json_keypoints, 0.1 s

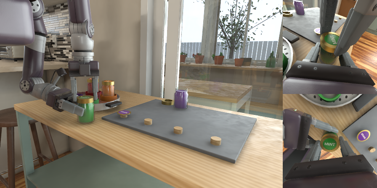R 363 -49 90, 0 -1 -100, 79 -62 0, 57. L 361 -49 47, 29 -90 -32, -95 -31 1, 59. Base. Camera -83 -546 245, 83 51 -22, 52 -85 2
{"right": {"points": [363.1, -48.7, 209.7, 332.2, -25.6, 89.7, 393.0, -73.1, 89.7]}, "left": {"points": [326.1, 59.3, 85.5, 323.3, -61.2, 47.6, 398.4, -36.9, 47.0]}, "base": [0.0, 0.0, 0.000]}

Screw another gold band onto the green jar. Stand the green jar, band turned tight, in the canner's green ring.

{"right": {"points": [363.3, -49.1, 209.9, 328.8, -22.3, 90.0, 396.5, -77.1, 89.9]}, "left": {"points": [325.1, 59.3, 85.9, 329.0, -59.5, 47.9, 394.3, -37.2, 47.3]}, "base": [-0.1, 0.0, 0.000]}
